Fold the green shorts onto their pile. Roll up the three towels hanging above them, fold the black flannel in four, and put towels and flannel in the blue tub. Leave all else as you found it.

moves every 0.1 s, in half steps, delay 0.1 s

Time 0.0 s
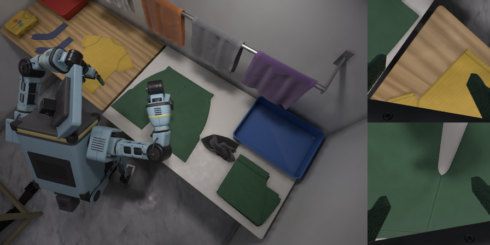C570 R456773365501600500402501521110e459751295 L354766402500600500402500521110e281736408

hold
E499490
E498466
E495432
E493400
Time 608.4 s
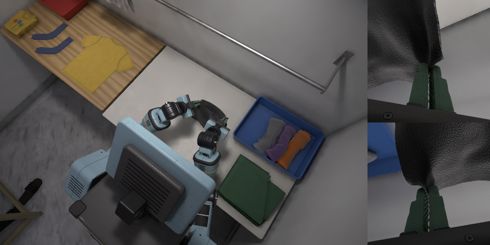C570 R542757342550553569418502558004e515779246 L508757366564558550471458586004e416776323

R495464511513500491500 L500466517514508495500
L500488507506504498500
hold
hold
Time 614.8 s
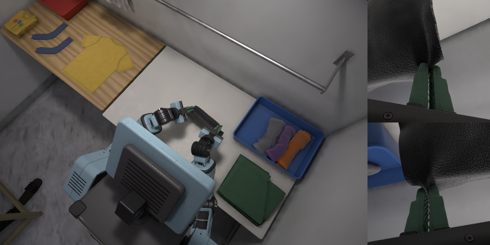C570 R535773333548555568418502557004e515788235 L498772360564561547476458588004e403784318

R475528466492500503500 L475530466492502506500
R479532471490502507500 L480532473492502506500
R483532473490502507500 L482532476490500507500
R482532476490500507500 L483532473490500507500
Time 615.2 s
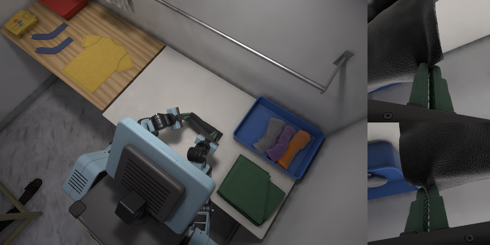C570 R529779326546561564418502558004e511792230 L492779353562566543478462590004e397787314

R482532476490500507500 L483532473490500507500
R481532474490500507500e495508484 L481532474490500507500
R481530474489500505500 L481530474490500507500
R484528475489500505500 L482530476490500507500
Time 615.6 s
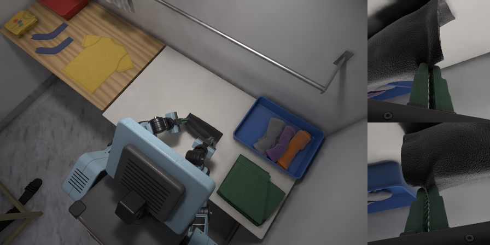C570 R525786319543568559418502557004e509794225 L488786347558573538479468593004e393789310

R489518485494500505500 L489518485494500505500
R496508495 L495506496
hold
hold
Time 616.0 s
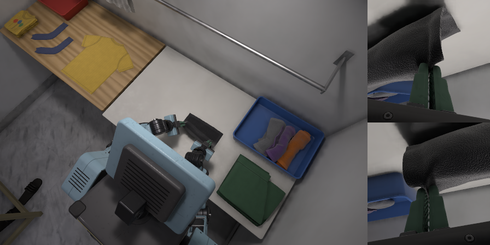C570 R523789318541571557418501557004e507795224 L486789345556575536480471593004e392789310

L500500500
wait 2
R509514513495500504500 L506518508494500505500
R519528526489500508500 L512536516489500508500
R521536532487500509500 L513544521487500509500
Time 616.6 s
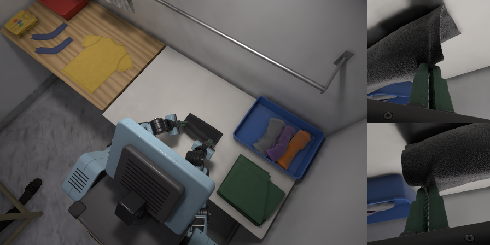C570 R525791319540573555418501557004e508794225 L487791346554577534480473594004e393789310

R521536532487498509500 L513542521487500509500
R521532529487498509500 L514534519487500509500
R522526531487500509500 L517528523487500509500
R521526532487500509500 L516526525486500508500
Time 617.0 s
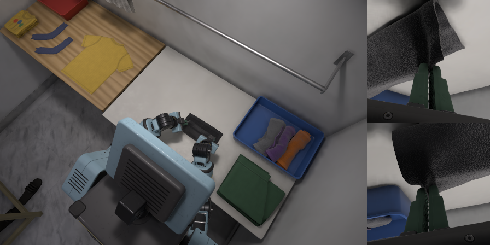C570 R530798326534581548418501557004e509791231 L490800351549583526482480596004e398788312

R521526532487500509500 L516526525486500508500
R520528530489500508500 L518526524487500509500
R520526530489500508500 L517524523487500509500
R516526525489500508500 L514524519489500508500
